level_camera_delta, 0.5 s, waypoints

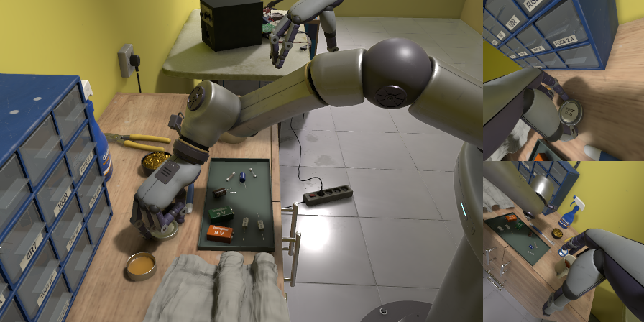R 139 326 840, 0 100 0, -98 0 -18, 106, tips 16 -12 136, 28 115 137, 5 116 138, -18 116 134. L -147 548 555, -2 100 -1, 70 2 71, 28, tips 16 -12 137, 25 -81 138, 6 -32 86, -11 -28 76. Camera 565, 0 58 82, 100 0 0

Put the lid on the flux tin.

L497469466499500500484t501491499i500506499m500500497r500499497
